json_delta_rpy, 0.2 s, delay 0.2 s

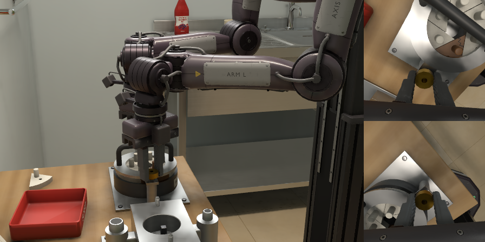R 408 -89 76, 0 0 -100, -60 -80 0, 27. L 409 92 76, 0 0 -100, -88 -47 0, 27. Base. Camera 541 959 490, -21 -92 -32, -98 22 0

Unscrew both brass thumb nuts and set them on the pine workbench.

{"right": {"rotation": {"roll": 0.0, "pitch": 0.1, "yaw": -9.4}, "grip": 0.38}, "left": {"rotation": {"roll": 0.0, "pitch": 0.0, "yaw": -9.6}, "grip": 0.38}}
